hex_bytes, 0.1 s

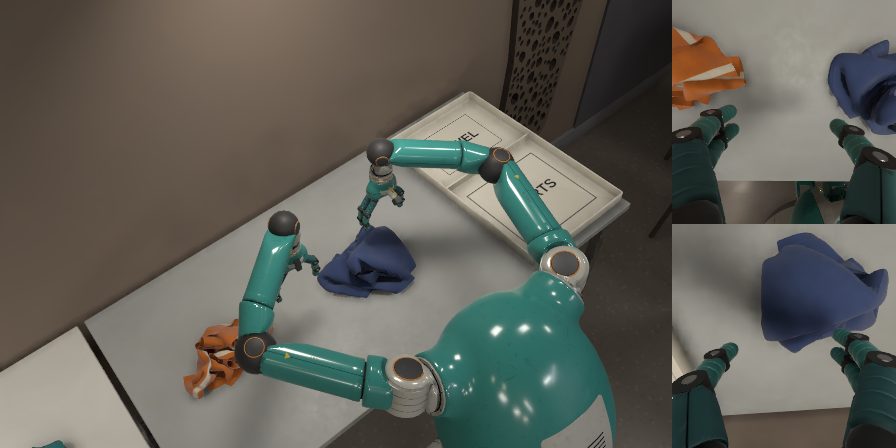R 29 1397 1183, 0 100 0, -82 0 -57, 105, tips 0 -61 146, 12 61 147, -12 61 147. L -205 1402 962, 0 100 -1, 82 0 57, 103, tips 0 61 146, 12 -59 147, -12 -59 147. Base. Camera 2367, -6 77 63, 100 7 0

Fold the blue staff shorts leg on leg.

7AD7E580F8008008004418008518078007C98068007C980688989982780080080044D8007EE801800814800800814800800800800
